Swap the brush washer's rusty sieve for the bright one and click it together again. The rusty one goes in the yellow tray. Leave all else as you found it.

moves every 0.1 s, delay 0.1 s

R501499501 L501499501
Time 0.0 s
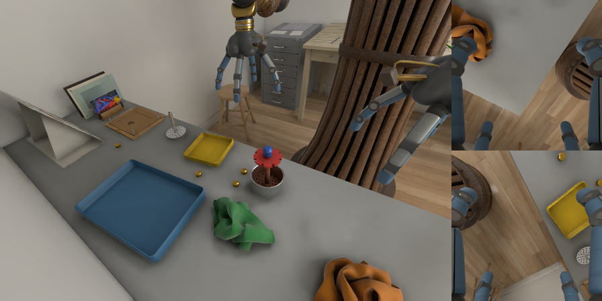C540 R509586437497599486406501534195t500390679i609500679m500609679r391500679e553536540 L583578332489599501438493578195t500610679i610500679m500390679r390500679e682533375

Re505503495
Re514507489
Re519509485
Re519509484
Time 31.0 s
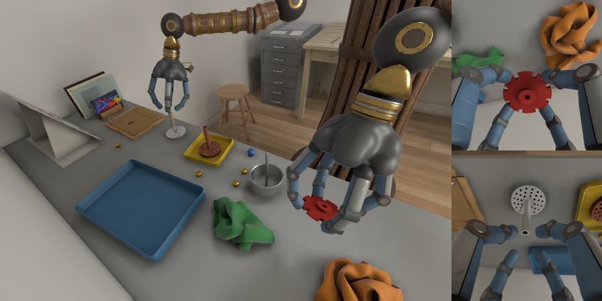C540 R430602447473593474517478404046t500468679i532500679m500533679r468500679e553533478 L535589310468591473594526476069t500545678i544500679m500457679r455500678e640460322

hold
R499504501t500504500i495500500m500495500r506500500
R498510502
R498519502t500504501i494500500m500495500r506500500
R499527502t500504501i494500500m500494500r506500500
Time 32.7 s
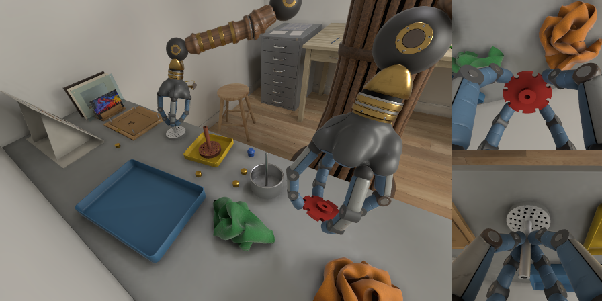C540 R429621448473593474517478404011t500484679i516500679m500515679r485500680e549532480 L535589310468591473594526476069t500546679i544500679m500457678r455500678e640460322

Ri480499488m500481488r522500486
Rt500513492i479499488r523500486
R501499500t500514492m500480487
R501494500i478499487r524500485e497497494
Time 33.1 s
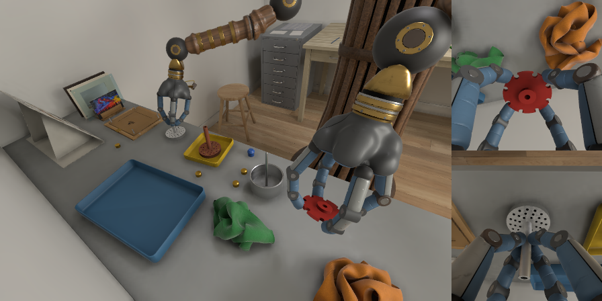C540 R429621448473593474517478404010t500485678i515501679m500514679r485500680e549532480 L535589310468591473594526476069t500546679i544500679m500457678r455500678e640460322

R501488501m500479487
R502477499t500515491i477499486m500479487
R505468497r524500485
R514465487501500499500t500517490i474499484m500477485r527501483
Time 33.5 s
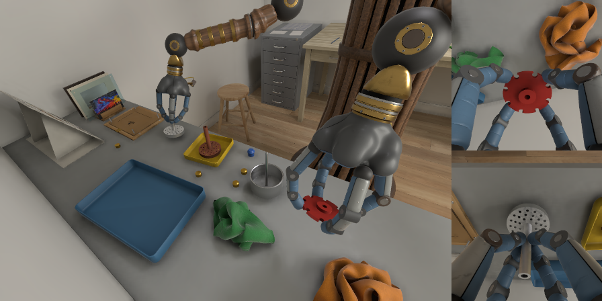C540 R429615447473593474517478404009t500485679i515501679m500514678r486500679e551532479 L535590310468591473594526476069t500546679i544500679m500457678r455500678e640460322

R523467477t500518489i473498483m500476484r528501482
R529470471
R531474469500499499500e518504494
R531475468501499498500
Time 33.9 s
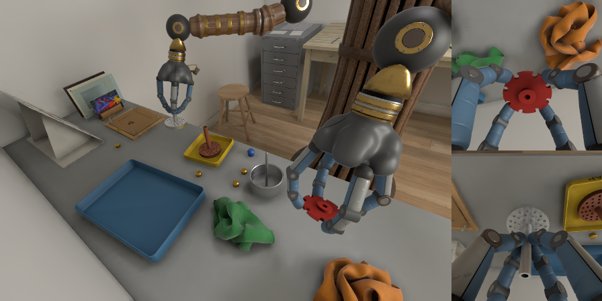C540 R438601439473593475517479404009t500485679i515501679m500514678r486500679e560535479 L535589310468591473594526476069t500546679i544500679m500457678r455500678e640460322

R532476468501500498500
R532476469501500498500
R532476468
R533478468500500498500
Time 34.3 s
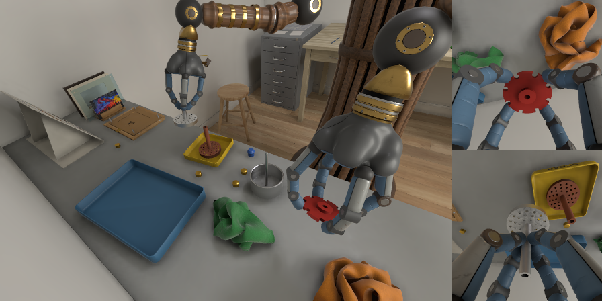C540 R453590425474594477517481403009t500485679i515501679m500514678r486500679e568537479 L535590310468591473594526476069t500546679i544500679m500457678r455500678e640461322

R533480467501500498500
R533481466e509497487
R534483466501500498500
R535486466
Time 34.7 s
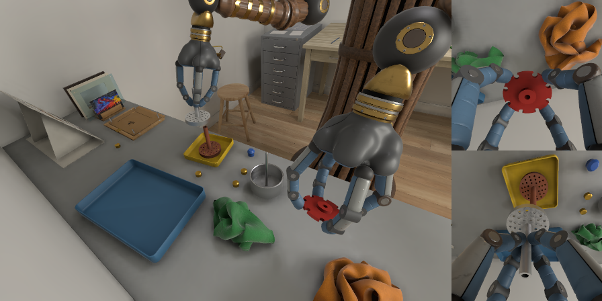C540 R468581411476594478516482403009t500485679i515501679m500514678r486500679e573538477 L535589310468591473594526476069t500546679i544500679m500457678r455500678e640460322

R534488466501499498500
R534490465
R535492465500500498500
R535495466501500498500e509495483
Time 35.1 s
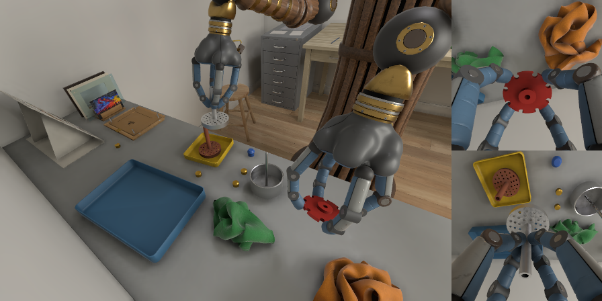C540 R484576396478595480517483403009t500485679i515501679m500514678r486500679e578537474 L535589310468591473594526476069t500546679i544500679m500457678r455500678e640460322

R535497466e510494482
R536498465501500499500e509493482
R535499465501500498500e508492482
R535500465e508492481
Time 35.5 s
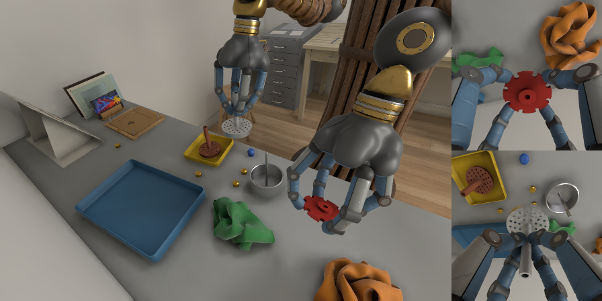C540 R500574380479596481516485403009t500485679i515501679m500514678r486500679e583535468 L535589310468591473594526476069t500546679i544500679m500457678r455500678e640460322

R533501467500500499500
R526510475500500499500
R517517485500499499500
R508517494
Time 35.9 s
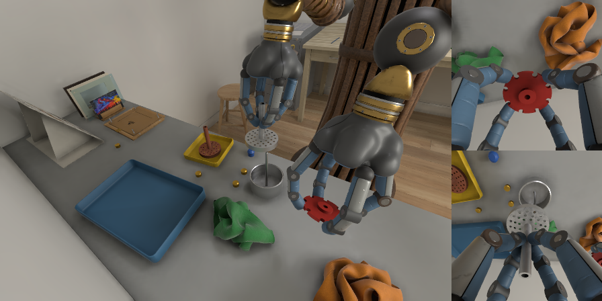C540 R515577366481597483515485402009t500485679i515501679m500514678r486500679e587533463 L535589310468591473594526476069t500546679i544500679m500457678r455500678e640461322

R502512500
R500506503
hold
hold
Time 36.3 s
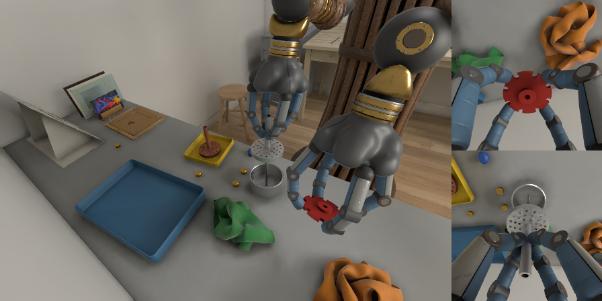C540 R517583364482597483516486402009t500485679i515501679m500514678r486500679e587533463 L535589310468591473594526476069t500546679i544500679m500457678r455500678e640461322

hold
hold
hold
R499499502
hold
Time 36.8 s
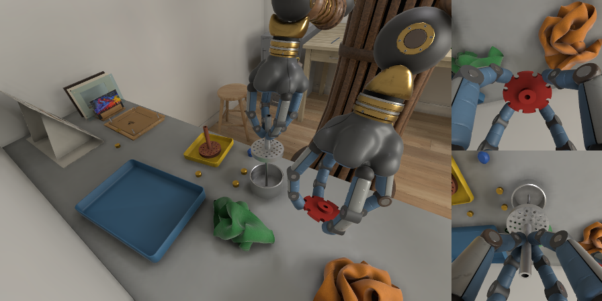C540 R517583364482597482516485402009t500485679i515501679m500514678r486500679e587533463 L535589310468591473594526476069t500546679i544500679m500457678r455500678e640461322

hold
R500498502 Li490500497m500514495
hold
hold
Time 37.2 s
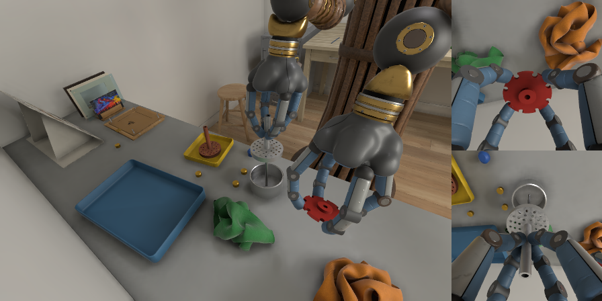C540 R517583364482597482516485402009t500485679i515501679m500514678r486500679e587533463 L535589310468591473594526476069t500546679i544501679m500457678r455500678e640461322

R500500502
R501501502
R501502502500501500500
R501503502
R500504502
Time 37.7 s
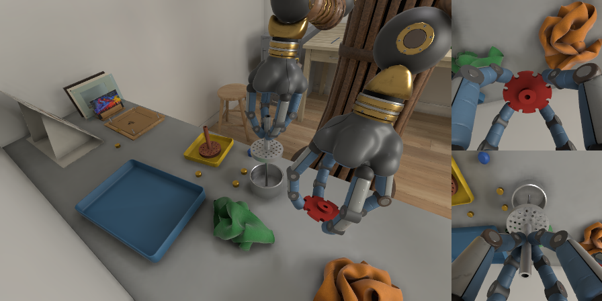C540 R517583365482597483516485402009t500485679i515501679m500514678r486500679e587533464 L535589310468591473594526476069t500546679i544501679m500457678r455500678e640461322

R500504502i473497483m500476484r527501482
R500503501
R501503501
R501503502
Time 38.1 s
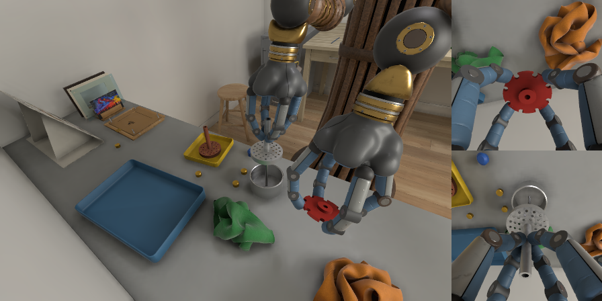C540 R517586365482597483515486402009t500485679i515500679m501514678r486500679e587533464 L535589310468591473594526476069t500546679i544501679m500457678r455500678e640461322

R500504502
R500504502
R500503502
R500502501
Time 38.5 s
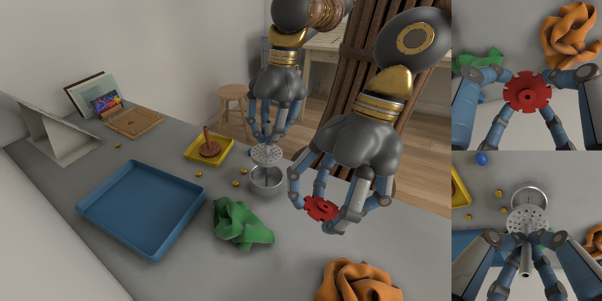C540 R517588365482597483515485402009t500485679i515500679m501514678r486500679e587534464 L535589310468591473594526476069t500546679i544501679m500457678r455500678e640461322

hold
hold
R501499502
hold
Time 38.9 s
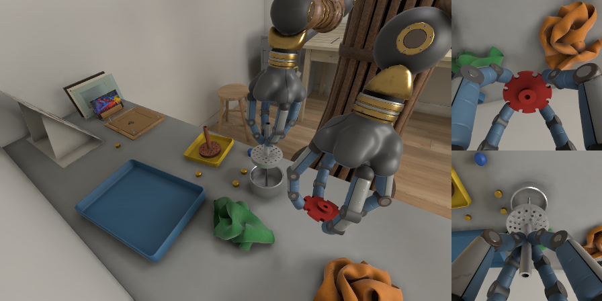C540 R517588365482597483515485402009t500485679i515500679m501514678r486500679e587534464 L535589310468591473594526476069t500546679i544501679m500457678r455500678e640461322

R500502502
R500507501
R500515501
R500522501501500500500
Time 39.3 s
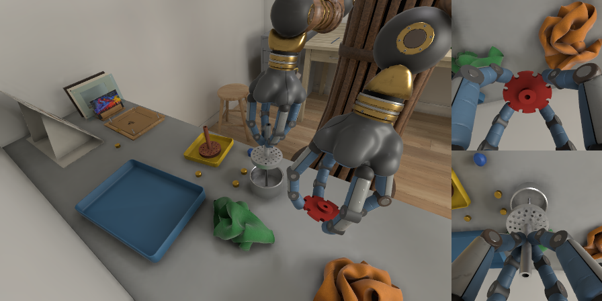C540 R517590365482597483516485402009t500485679i515500679m501514678r486500679e586534465 L535589310468591473594526476069t500546679i544501679m500457678r455500678e640461322

R500528502
R500531502t500518488i473498482r526500483e499498496
R500532502
R501532502
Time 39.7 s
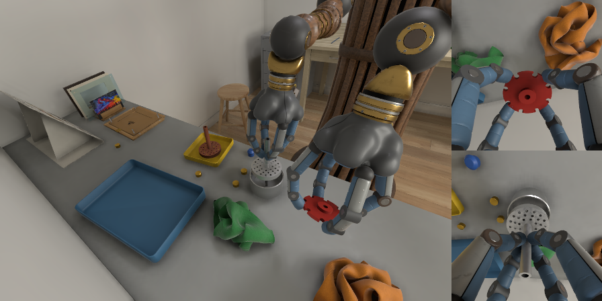C540 R517603364482597484515487402009t500485678i515500679m501514678r486500679e586534465 L535589310468591473594526476069t500546679i544501679m500457678r455500678e640461322

R501529502
R501524502
R501517502
R501511502
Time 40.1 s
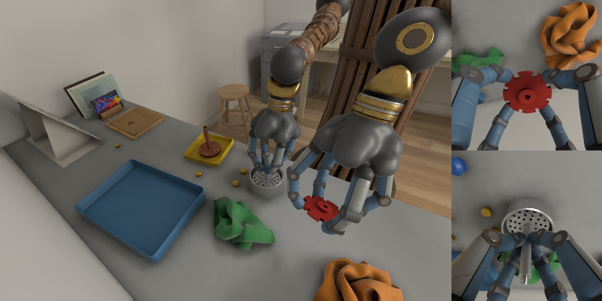C540 R517616364482597484515487402009t500486678i515500679m500514678r486500679e585533464 L535589310468591473594526476069t500546679i544501679m500457678r455500678e640460322

R501505502 Li491498497m499514495r510500497
R501501501
hold
hold
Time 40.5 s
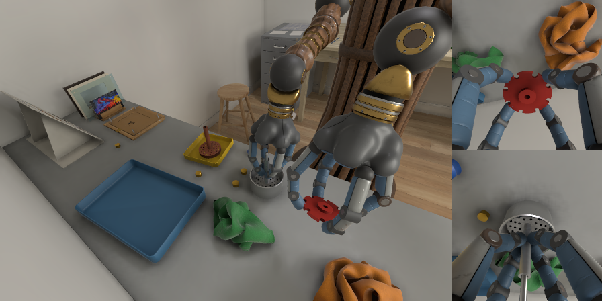C540 R517620365482597484515487402009t500486678i514500679m500514678r486500679e584533464 L535589310468591473594526476069t500546679i544500679m500457678r455500678e640460322

Rt500514492i480498488m500482489r521500488
R500499502t500505497i493499496m500493496r507500496
R500498502t500499500i501500500m500501500r499500500
R500497501t500499500i501500500m500501500
R500494501t500498500i501500500m500501500r499500500
R500488501t500498499i502500499m500502499r498500499
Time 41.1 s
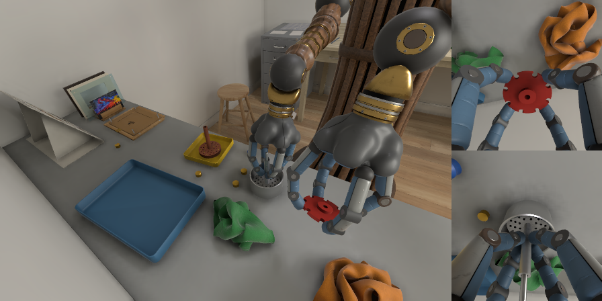C540 R517619364482597484516487402013t500483679i517501680m500516679r484500680e584533464 L535590310468591473594526476069t500546679i544500679m500457678r455500678e640461322

R500479502t500495499i506500499m500505499r493500499
R501470502t500489500i511500499m500511500r488500499 L500499502
R500461502t500485501i515499500m500516501r484500500 L499499506500500499500
R499456503t500483501i517499500m500518501r483500500e503497494 L497498512501500498500
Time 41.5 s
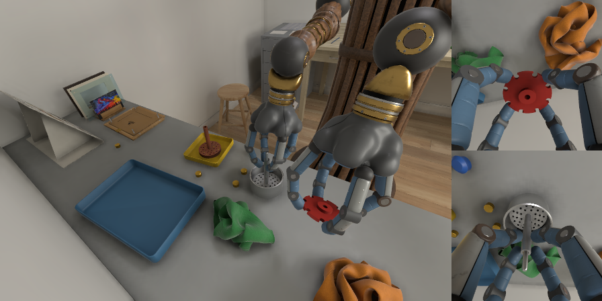C540 R517608365481597483516486402029t500475678i524501678m500523678r476500679e585534466 L535590310468591473594526476069t500546679i544500679m500457678r455500678e640461322

R497458513498500500500t500482500i518500500m500519500r482500500e504502503 L494497522503500497500
R496467526497500500500t500484500i517500500m500517500r483500500 L491497530504500495500i490500497
R493484539497500500500t500491500 L488497539505500493500
R491501546497500499500t500496500 L486496546506500491500e468498515
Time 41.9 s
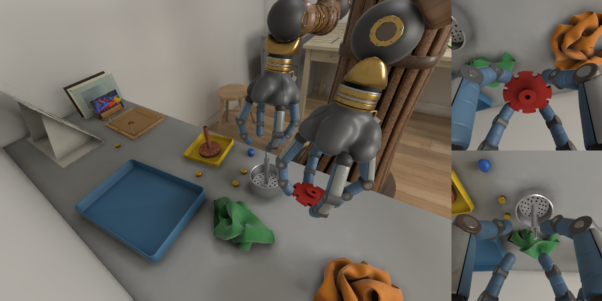C540 R515592372481596480516483403072t500453679i545500678m500545678r455500679e587536471 L532589320473594478595522477069t500546679i544500679m500457678r455500678e634460323

R491516545500500496500r498500500 L485496548506500491500e467499517
R492526541504499494500 L485496547506500491500e468504519
R493532535508500492500 L486498546507500491500e469507521
R494535531510500491500 L486498546507500492500e469507522
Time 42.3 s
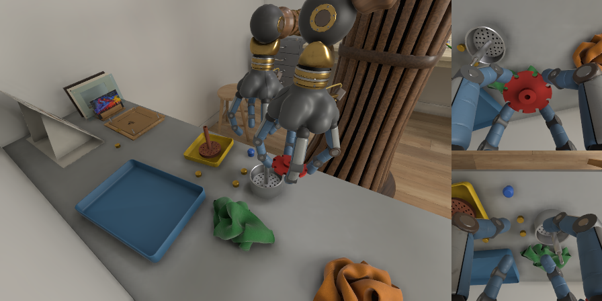C540 R511601391487598483515485402078t500451679i548500678m500548679r451500679e585541484 L524588341486598488597511479069t500546679i544501679m500457678r455500678e621460330

R495537528511500492500 L486498546506500492500e470509524
R495538525510500493500 L487499544506500492500e471513526
R497535517507500495500 L491508534505500494500e477516524
R500531509503500498500 L494517522503500496500e484519522
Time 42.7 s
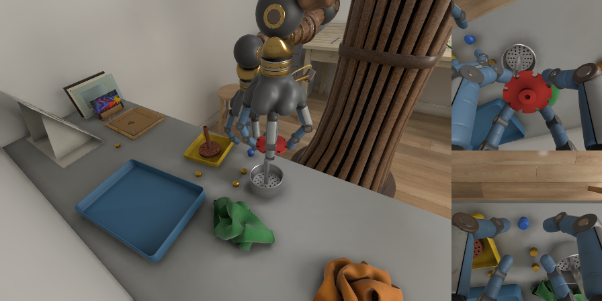C540 R508618402499600498515498401078t500451679i549500678m500548679r451500679e582540480 L518588361498600498598502480069t500546679i544501679m500457678r455500678e607463339

R501522504 L498517510e490517516
R501512501500500500500 L501511503
R501504500 L502505500
R501500500
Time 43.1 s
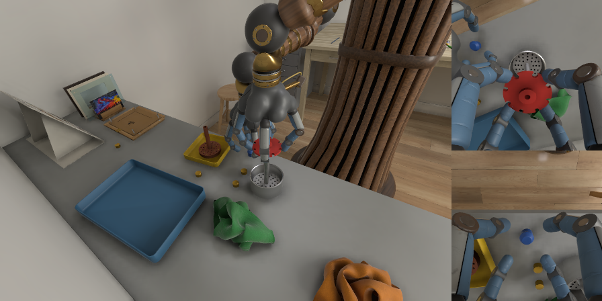C540 R508627403501600500515500401078t500451679i549500678m500548679r451500679e580539478 L516595364501600500598499480069t500546679i544501679m500457678r455500678e603468345

hold
hold
hold
hold
R501499500
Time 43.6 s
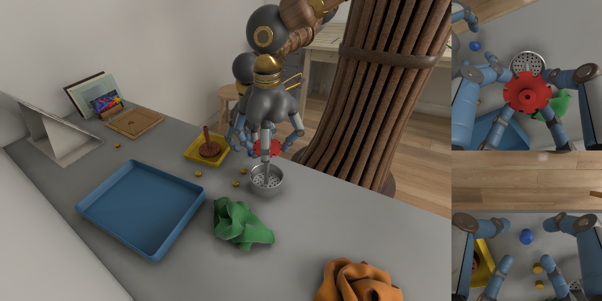C540 R508627403500600500515500401078t500451679i549500678m500548679r451500679e580539478 L517595365500600500598500480069t500546679i544501679m500457678r455500678e603469345

hold
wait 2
R501501501t500505500i496500500m500496500r505500500 L500500500
R501503501 L499501500
R500504500t500505500m500496500r505500500 L499502501
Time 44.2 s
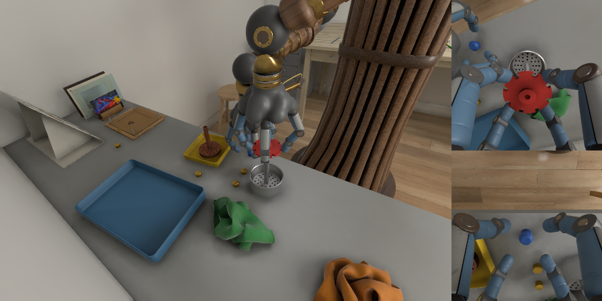C540 R508627403500600500515500401073t500454679i547500678m500547679r453500679e580539478 L516596364500600500598500480069t500546679i544501679m500457678r455500678e603469345

R500503500t500505500i496500500m500496500r505500500 L500503501
R500503501t500505500i496500500m500496500r505500500 L501504500
R501504501t500505500i496500500m500496500r505500500 L501504500
R501504501t500505500i496500500m500496500r505500500 L501503501
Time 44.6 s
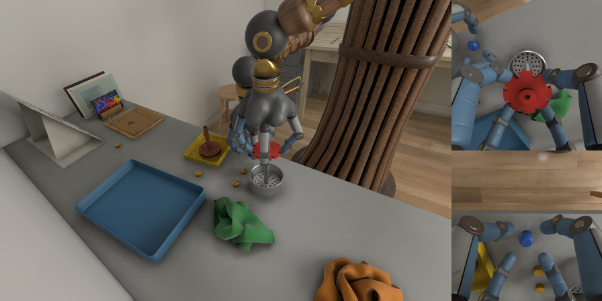C540 R508629403500600500515500401062t500460679i542500678m500542679r459500679e580538477 L516598364500600500598500480069t500546679i544501679m500457678r455500678e602470346

R500504501t500505500i496500500m500496500r505500500 L501503501
R500504501t500505500i496500500m500496500r505500500 L501504501
R501504501t500505500i496500500m500496500r505500500 L501504501
R501504501t500505500i496500500m500496500r505500500 L501504501
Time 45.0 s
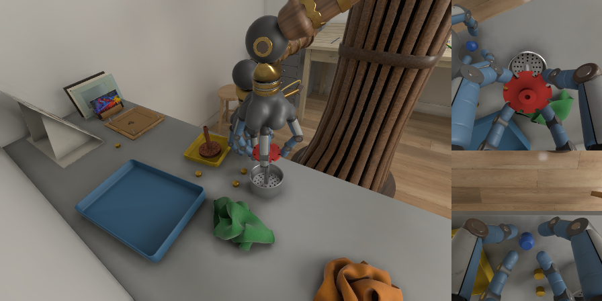C540 R508631403500600500515500401051t500467679i538500678m500537679r465500679e579538476 L516600364500600500598500480069t500546679i544501679m500457678r455500678e602472347

R500504501t500505500i496500500m500496500r505500500 L501504501
R500503501t500505500i496500500m500496500r505500500 L501504501
Rt500505500i496500500m500496500r505500500 L501503501r509499497
Rt500505500i496500500m500495500r505500500 L501503501
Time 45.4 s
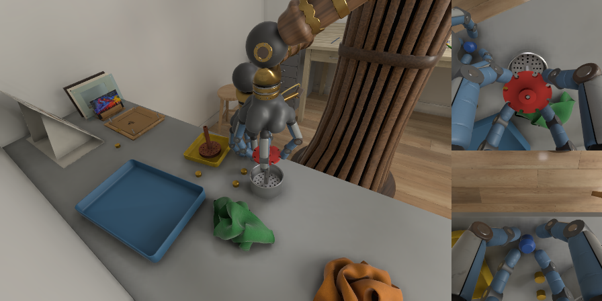C540 R508633403500600500515500401040t500473679i533500678m500533679r471500679e579538476 L516602364500600500598500480069t500546679i544501679m500457678r455500678e602474348

Rt500505500i496500500m500495500r505500500 L501504500
Rt500505500i496500500m500495500r505500500 L501504500
Rt500505500i496500500m500495500r505500500 L501504501
Rt500505500i496500500m500495500r506500500
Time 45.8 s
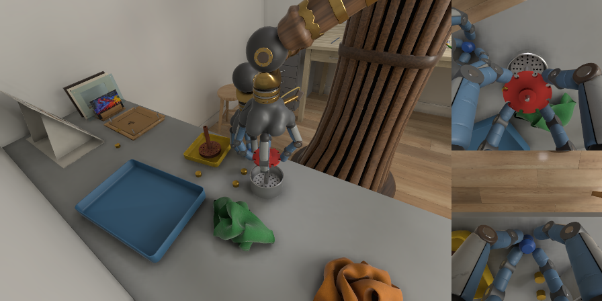C540 R508633403500600500515500401028t500479679i528500679m500527679r477500679e579538476 L516604364500600500598500480069t500546679i544501679m500457678r455500678e602475349

Rt500505500i496500500m500495500r506500500 L501500501
Rt500505500i495500500m500495500r506500499
Rt500500499i495500500m500500499r501500499
Rt500499499i495500500
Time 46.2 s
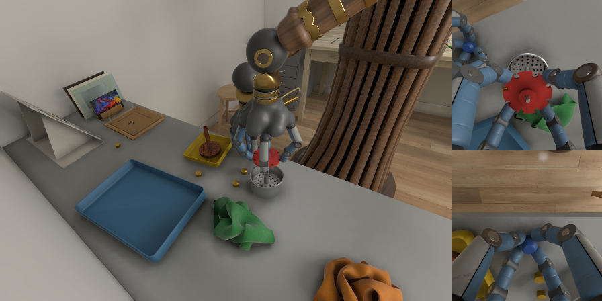C540 R508633403500600500515500401021t500483680i524500679m501524680r481500680e579538476 L516604364500600500598500480069t500546679i544501679m500457678r455500678e602476349

Rt500503498i499500499m499496498r504500498
R501499500t500511496i491500495m499486495r514500494
Rt500516493i483500490m500479490r521500489
Rt500515492i482500490m500479489r521500488 Lt500493497i493499498m500511496r507500498
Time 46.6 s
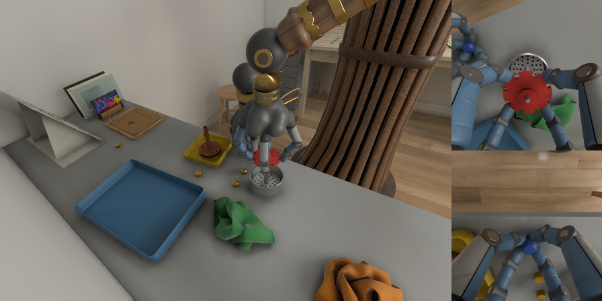C540 R508633403500600500514500401019t500485679i522500678m500523679r482500679e579538476 L516604364500600500598500480069t500546679i544501679m500457678r455500678e602476349

Ri482500490m499478488 Lt500498499i498500499m500504499r502500499
Rr520499488 L501499501t500501500i501500500m500499500r499500500
Rt500514492i481500490m499477488r521499488 Lt500501500i501500500m500499500r499500500
R501498501i481500489m499477487r521499487 L501498501t500502500i502500500m500498500r498500500
R501494501m499476487r522500487 L501493501t500502500i502500500m500498500r498500500e497496500
